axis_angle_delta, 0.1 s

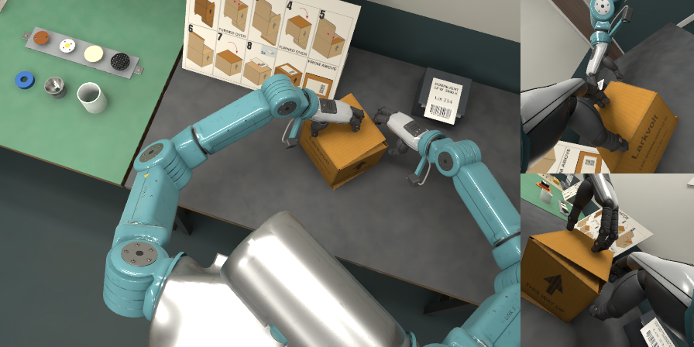R 566 -99 936, 9 27 -96, 63 73 26, 62, tips 15 9 124, 21 86 125, 4 85 125. L 530 16 970, 7 -14 -99, -45 88 -16, 77, tips 14 3 124, 21 -89 125, 4 -89 125. Base. Camera 10 18 2102, 30 11 -95, 33 -94 0

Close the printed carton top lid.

right position: -1.0 1.7 0.0; rotation: 0.18 0.10 0.98 3.2; gripper: 7.0; thumb: 0.0 0.0 0.0; index: 1.4 1.5 -0.2; middle: 0.0 0.0 0.0
left position: 0.2 -1.1 0.0; rotation: -0.84 -0.45 -0.30 2.7; gripper: 6.2; thumb: -0.2 -4.4 -0.6; index: 0.0 0.0 0.0; middle: 0.1 0.1 0.0
base: 0.0 0.0 0.0
